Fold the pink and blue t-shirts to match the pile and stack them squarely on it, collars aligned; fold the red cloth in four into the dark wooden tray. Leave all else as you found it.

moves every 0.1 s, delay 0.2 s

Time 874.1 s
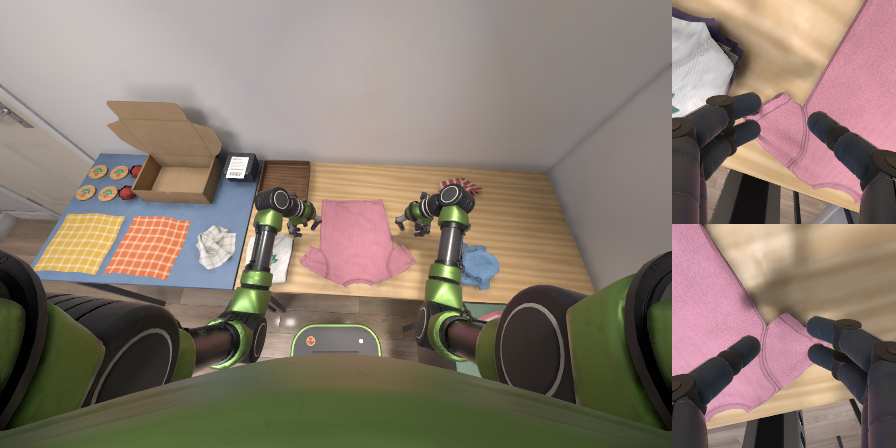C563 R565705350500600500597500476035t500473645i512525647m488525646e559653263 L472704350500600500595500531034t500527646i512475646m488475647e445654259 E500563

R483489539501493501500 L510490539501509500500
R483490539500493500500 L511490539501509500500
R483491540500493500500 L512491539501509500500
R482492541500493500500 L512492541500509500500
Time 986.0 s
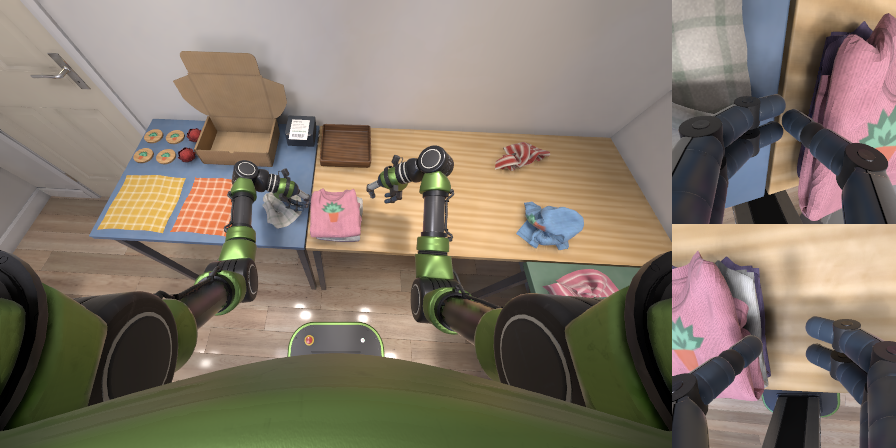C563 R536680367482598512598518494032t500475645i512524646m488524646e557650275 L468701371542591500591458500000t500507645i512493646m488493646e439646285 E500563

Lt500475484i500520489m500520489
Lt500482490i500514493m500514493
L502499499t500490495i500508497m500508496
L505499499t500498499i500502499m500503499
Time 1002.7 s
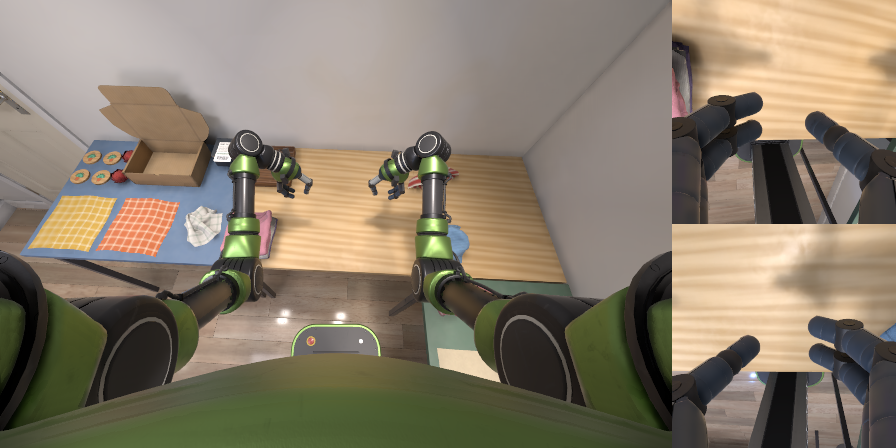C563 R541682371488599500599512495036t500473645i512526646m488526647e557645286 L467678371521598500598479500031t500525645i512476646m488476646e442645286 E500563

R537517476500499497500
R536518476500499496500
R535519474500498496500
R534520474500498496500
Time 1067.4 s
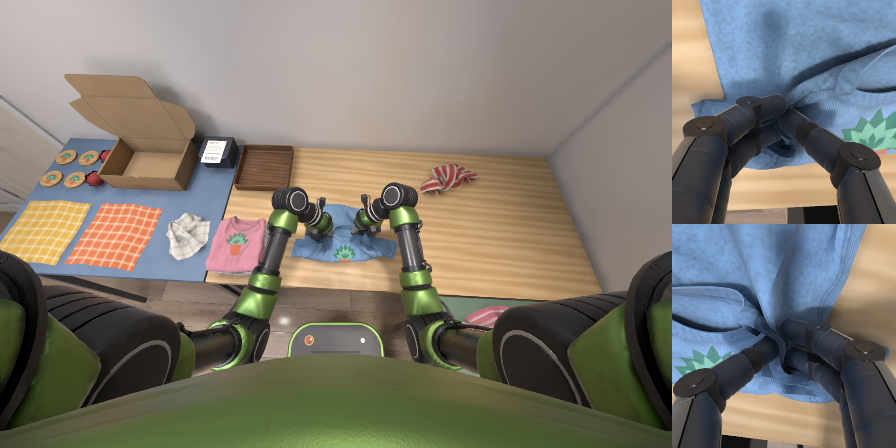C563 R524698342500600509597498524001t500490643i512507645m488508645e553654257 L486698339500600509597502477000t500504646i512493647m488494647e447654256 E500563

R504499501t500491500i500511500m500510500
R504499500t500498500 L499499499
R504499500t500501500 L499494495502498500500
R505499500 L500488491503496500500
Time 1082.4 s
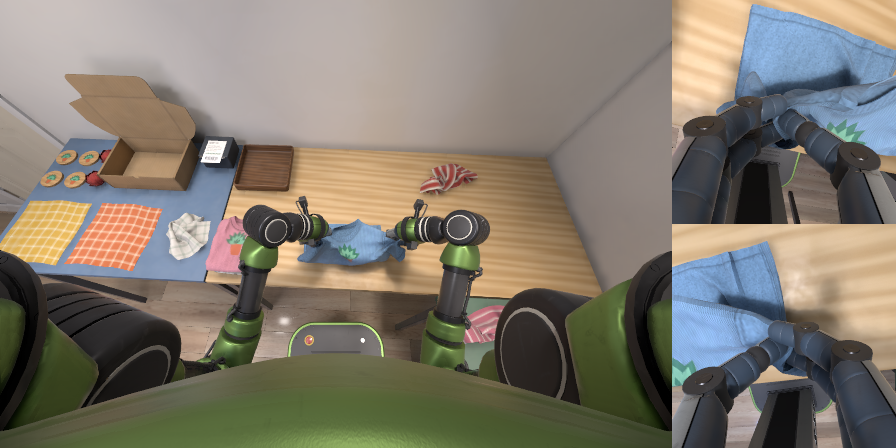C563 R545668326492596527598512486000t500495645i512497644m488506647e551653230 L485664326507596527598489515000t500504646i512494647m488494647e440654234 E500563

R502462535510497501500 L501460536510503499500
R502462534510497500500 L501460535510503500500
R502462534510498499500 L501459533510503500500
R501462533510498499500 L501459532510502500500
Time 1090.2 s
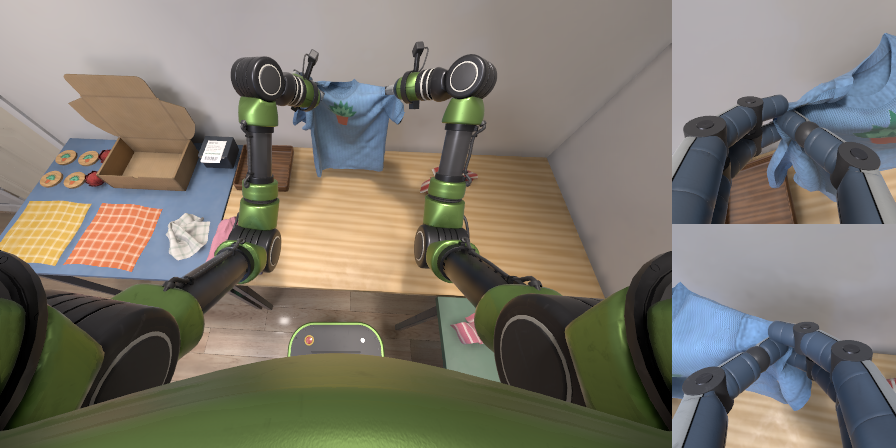C563 R541611408492561579599496513000t500495645i512497644m488506647e558635303 L481608408506546589586543472000t500504646i512494646m488494647e453635302 E500563

R494497498504496493500 L494502498507506518500
R494498498505496493500 L494502498507506518500
R494497498505496493500 L495501498507506518500
R495498499504496493500 L495501498507506517500
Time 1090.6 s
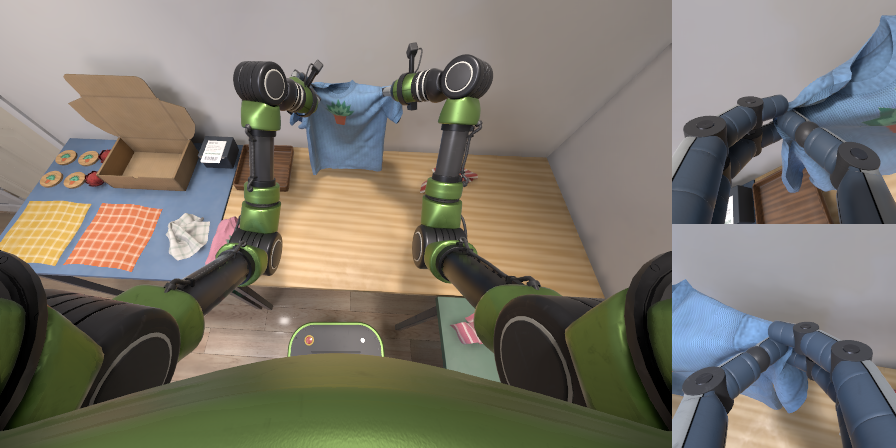C563 R539611408493558581598488517000t500495645i512497644m488506647e557635302 L479609408504540592574561471000t500504646i512494646m488494647e453636300 E500563

R496498499504496494500 L496500499506505515500
R496498499503497495500 L497500499505504512500
hold
hold
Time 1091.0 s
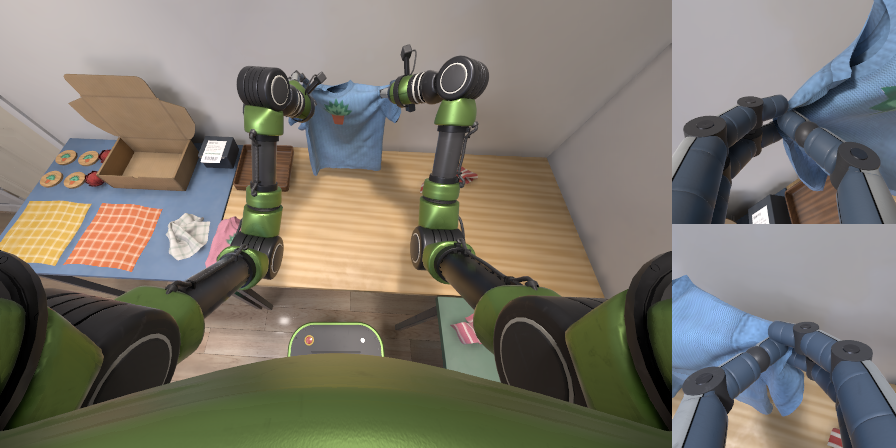C563 R538610408493554584596480521000t500495645i512497644m488506647e556636302 L477610408503533594559576471000t500504646i512494646m488494647e454637298 E500563

hold
hold
hold
hold
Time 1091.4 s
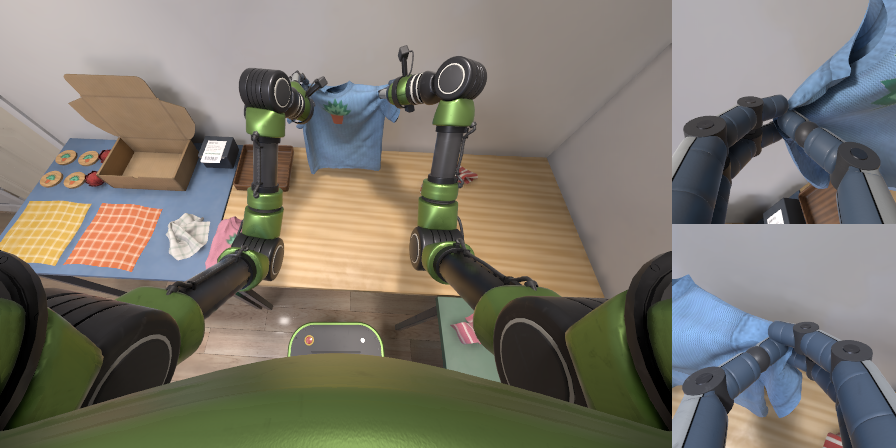C563 R537610408493553585595477522000t500495645i512497644m488506647e556636302 L477610408503531595554580472000t500504646i512494646m488494647e454638298 E500563

L499499498
hold
hold
hold
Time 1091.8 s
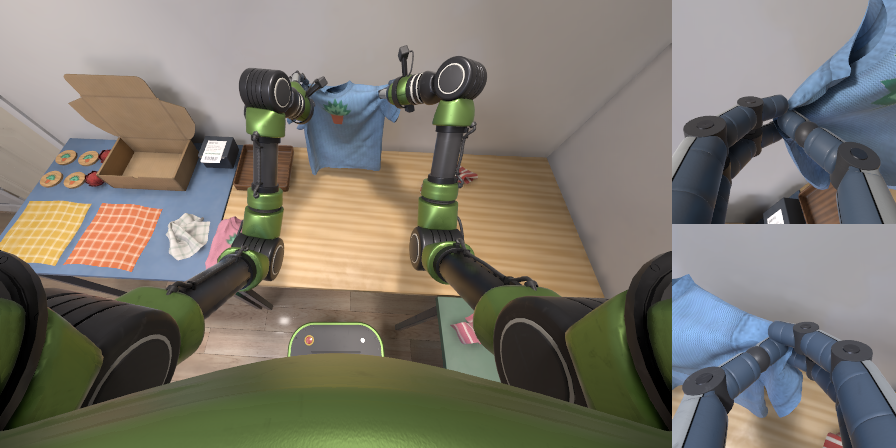C563 R537610408493553585595477522000t500495645i512497644m488506647e556636302 L477610408503531595554580472000t500504646i512494646m488494647e454638298 E500563

hold
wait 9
R500508498 L499507499500500501500
R500518498499500501500 L500516498499500501500
R502532494497499500500 L501528494497500500500
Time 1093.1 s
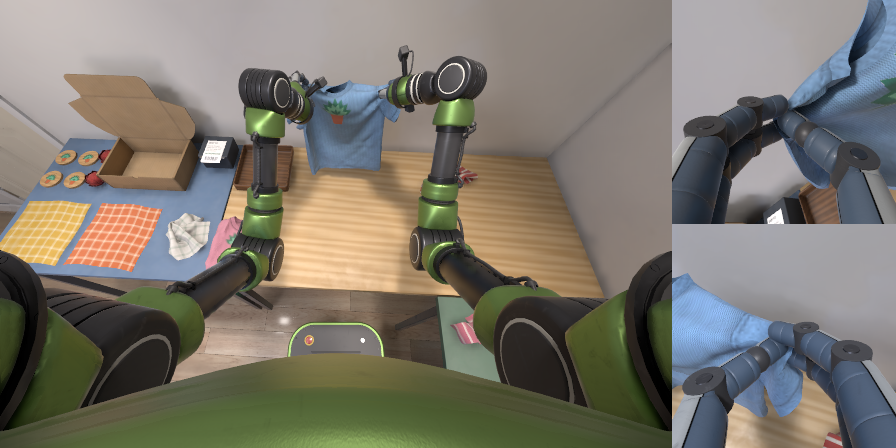C563 R537610408493553585595477522000t500495645i512497644m488506647e556636302 L477610407503531595554580472000t500504646i512494646m488494647e454638298 E500563

R504541489495499500500 L504536488496500499500
R508546480494498498500 L507540478494499498500
R510547471494498498500 L510541469494499498500
R511545465494498498500 L511540462493499498500
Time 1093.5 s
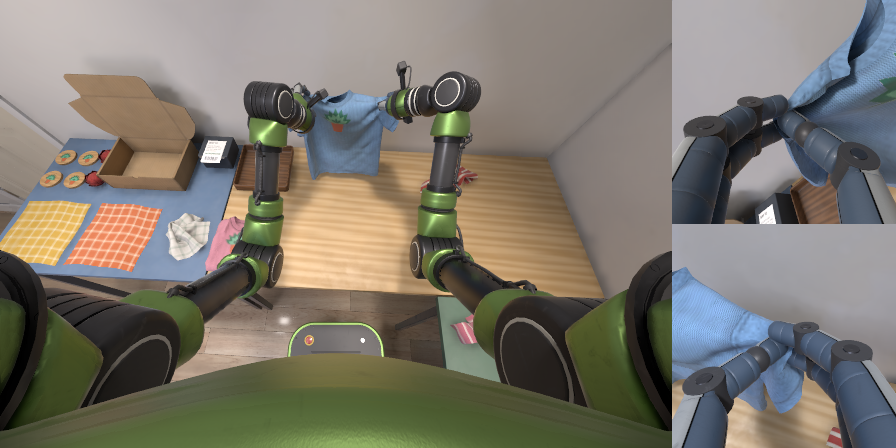C563 R538620406493556583595478524000t500495645i512497644m488506647e556639298 L478619406503534594554579470000t500504646i512494646m488494647e454640294 E500563

R511543463494499498500 L511539459493499498500
R509541463494498498500 L509539458493499498500
R506540463494498497500 L507538458493499497500
R505538462494498497500 L505538458492499497500
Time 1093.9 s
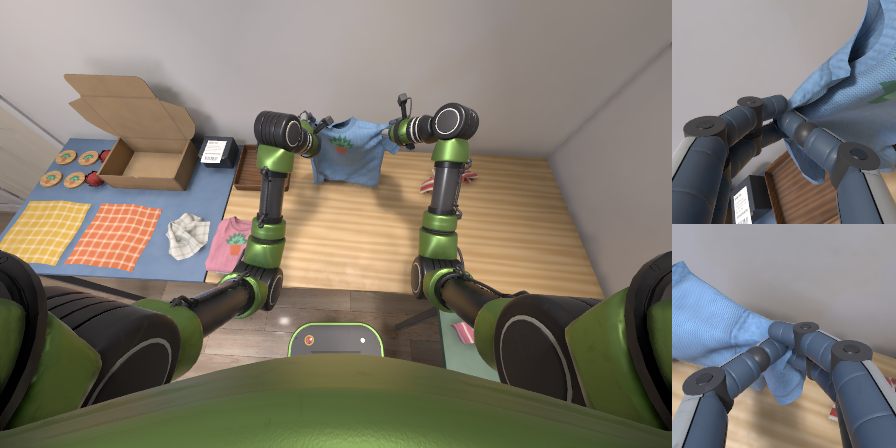C563 R541635396492561579594477527000t500495645i512497644m488506647e557645287 L481632394503541591556575465000t500504646i512494646m488494647e453646283 E500563

R504537461494498497500 L503536457492499497500
R503535459494498498500 L502536456492498498500
R502535458493498498500 L502536455492498498500
R502534458494498498500 L502535454492498498500
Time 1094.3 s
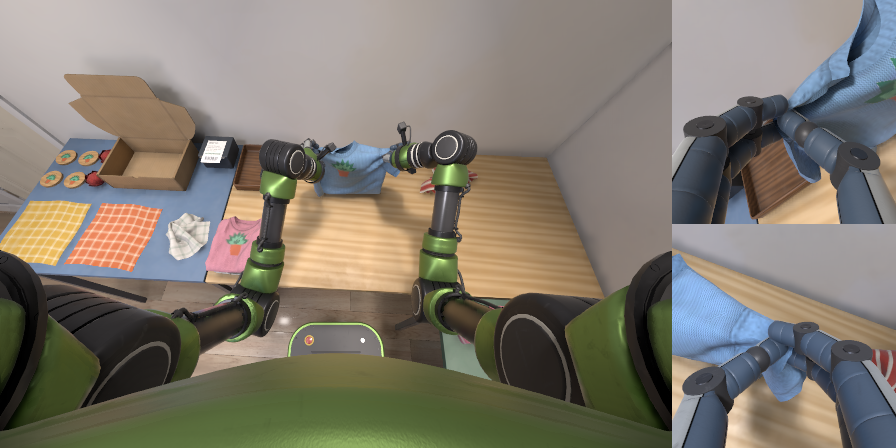C563 R543648384492566574592476531000t500495645i512497644m488506647e557650275 L483644381503548587559570459000t500504646i512494646m488494647e451651271 E500563

R503535458494498498500 L502535455492499497500
R503535458493498498500 L502535455491499497500
R502535458493498497500 L501535455490499497500
R502534458493498497500 L501535455490498498500
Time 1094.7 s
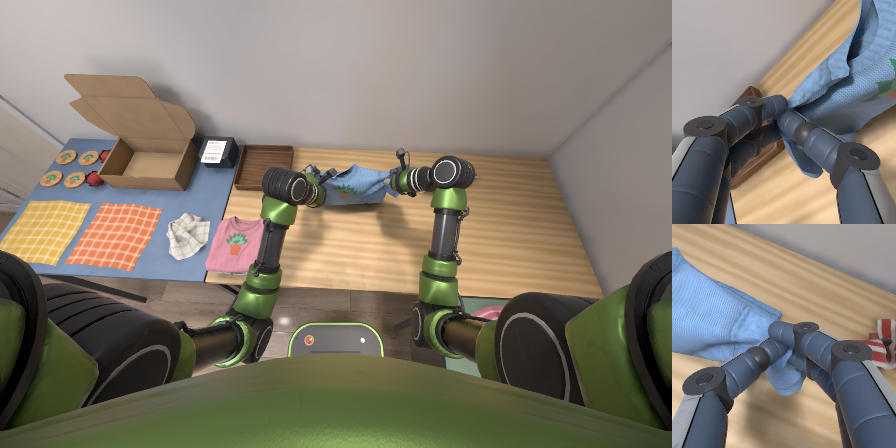C563 R544660371492571570591477534000t500495645i512497644m488506647e556653263 L484656367503556583561565455000t500504646i512494646m488494647e448654258 E500563

R501534457493498497500 L501535455490498498500
R501534456493499498500 L501534455490498498500
R501533456492499498500 L501534455490498498500
R501533456492498498500 L501534455489498498500
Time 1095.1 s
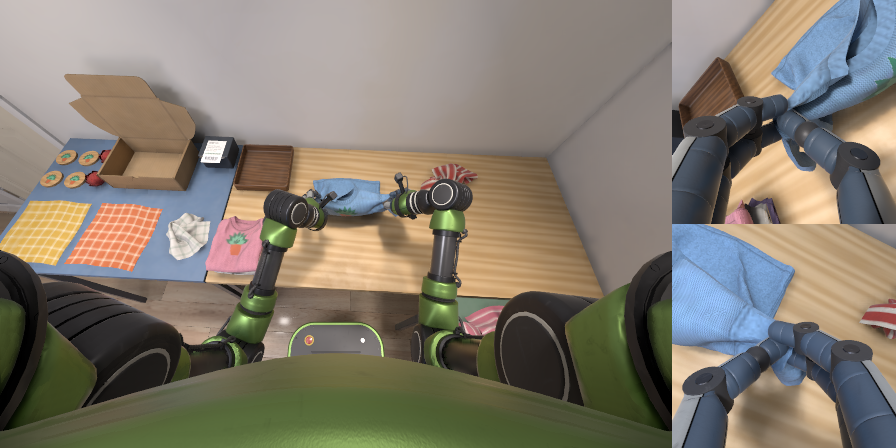C563 R545671358493577564590477538000t500495645i512497644m488506647e555655250 L484668353503564576564558449000t500503646i512494646m488494647e444655246 E500563

R501532457492498497500 L501534455489498498500
R501532457491498497500 L501534455489498498500
R502532457490498497500 L501534454488498497500
R502531457489499498500 L501533454488497497500
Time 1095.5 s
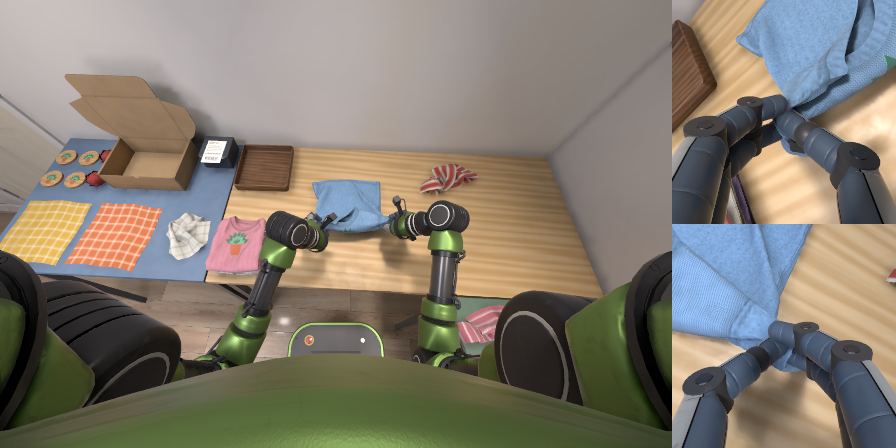C563 R545682344494582557588478541000t500495645i512497644m488506647e553655238 L485679339502573568567550444000t500503646i512494646m488494647e440654235 E500563

R502531457488499498500 L501533454488497497500
R501531458487499498500 L502534455487497498500
R501532460487499498500 L501534457487497498500
R501528466489499499500 L501530463489498498500
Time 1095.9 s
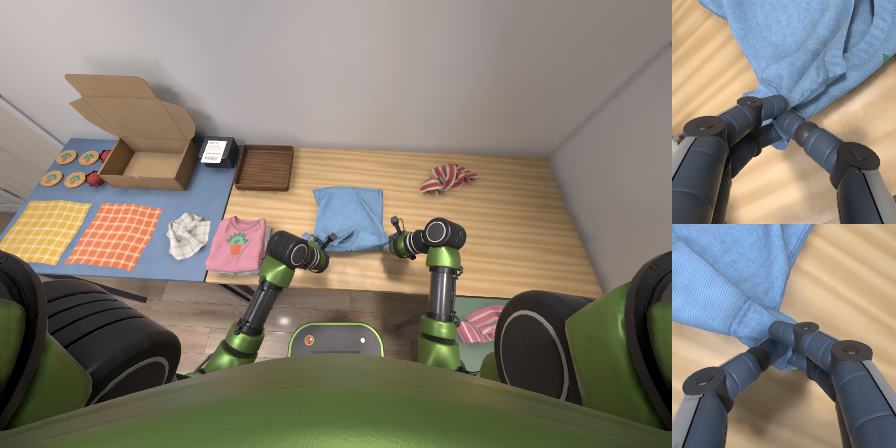C563 R546692330495588547587481545000t500495645i512497644m488506647e552653229 L485690324503581559570540441000t500503646i512494647m488494647e435652226 E500563

R501524474491499499500 L501524472491498499500
R501514484 L501516482
R500507492497500500500
hold
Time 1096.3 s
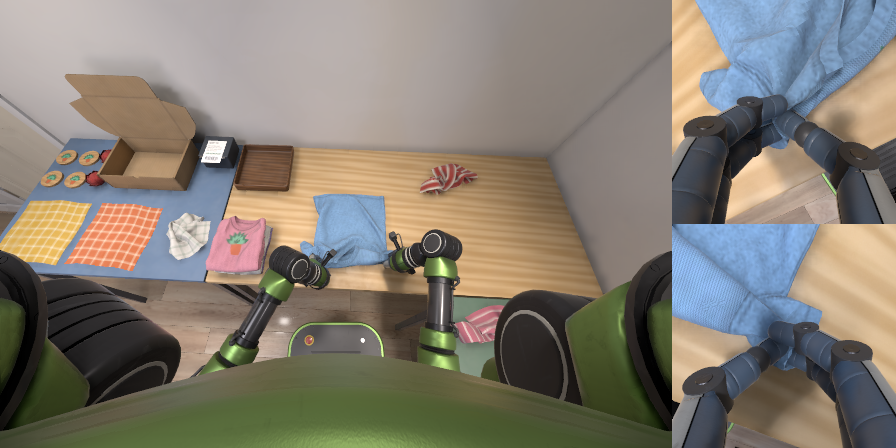C563 R547701320496593536586485548000t500495645i512497644m488506647e551652224 L486700313503587549572532438000t500503646i512494647m488494647e431651221 E500563

hold
R500500499
hold
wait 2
L500499501
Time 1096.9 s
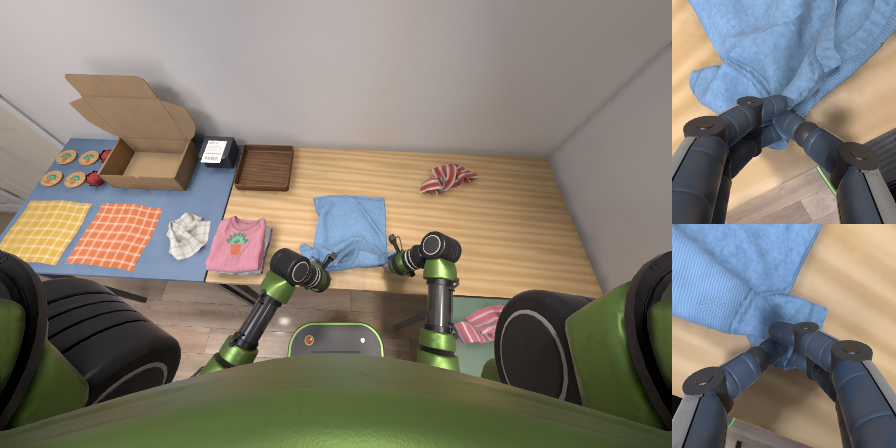C563 R547702318496594534586486548000t500495645i512497644m488506647e551652223 L486701311503588547572531438000t500503646i512494647m488494647e430650221 E500563

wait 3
L500500499
hold
hold
R500500500499502500500 L500500499498497499500
R500500499497504500500 L500500499496494498500
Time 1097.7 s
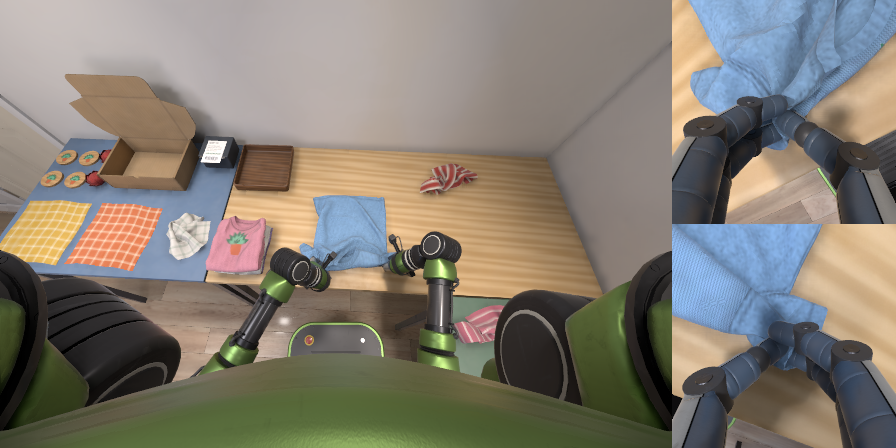C563 R547702318496594534586486548000t500495645i512497644m488506647e551652223 L486701312503588547572531438000t500503646i512494647m488494647e430650221 E500563

R500500499494508501500 L501500499492490497500
R500500498492511501500 L501501498490486496500
R500500498490513501500 L501501498488484496500
R500500498490513501500 L501501498488483495500
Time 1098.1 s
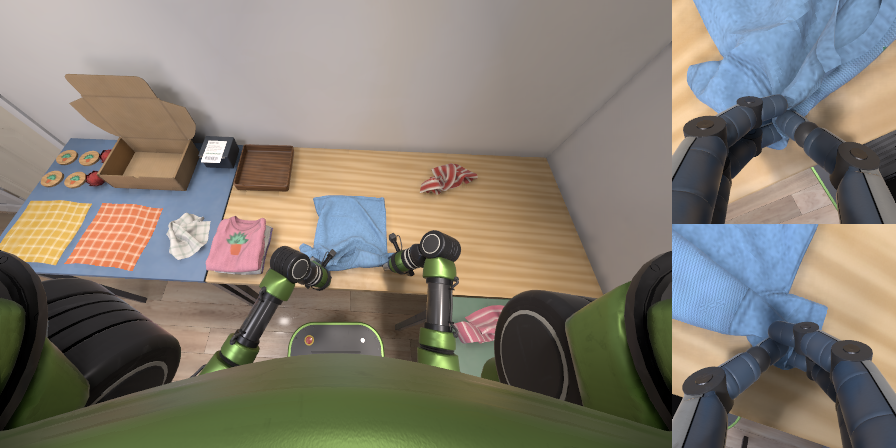C563 R547703318497595531589488544000t500495645i512497644m488506647e551652224 L486701311502590543577526442000t500503646i512494647m488494647e431651221 E500563

R501500499490513502500 L501500498487483495500
R501500499490514502500 L500500498487482495500
R501500498490514502500 L500500499487482496500
R500500498490514501500 L500501499488482496500
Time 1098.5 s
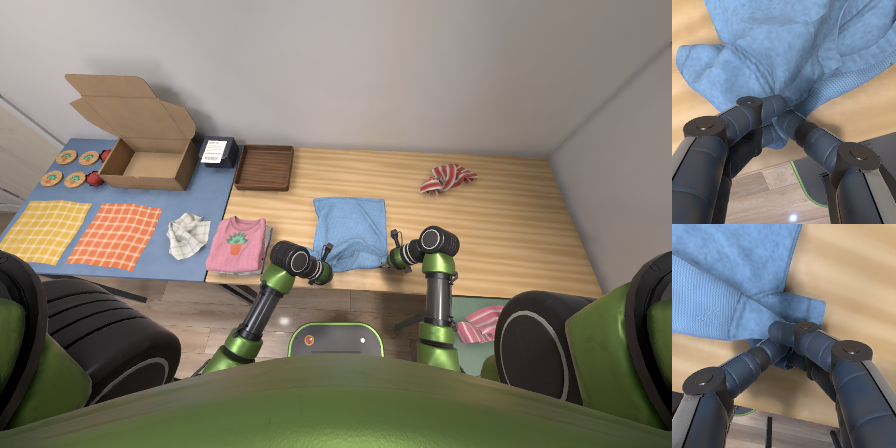C563 R547703318500598520595494532000t500495645i512497644m488506647e552653226 L486702310500595530588515454000t500503646i512494647m488494647e433652224 E500563

R500500498490514501500 L500502499488482496500
R500500498490514501500 L500501498488482497500
R500501498490514500500 L500501499488482498500
R500501498491513500500 L501501499488482499500
